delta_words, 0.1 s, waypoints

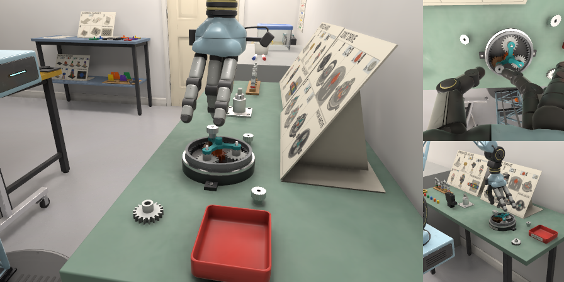R 19 190 627, 0 100 0, -27 0 -96, 35, tips 0 -31 176, 30 125 157, 0 28 178, -30 124 157. Camera 313, 0 40 92, 100 -1 0

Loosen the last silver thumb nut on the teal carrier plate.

R left 5 near 4 tipnear 1 cw 20 open 1t500500500i500498501m500500500r500500500
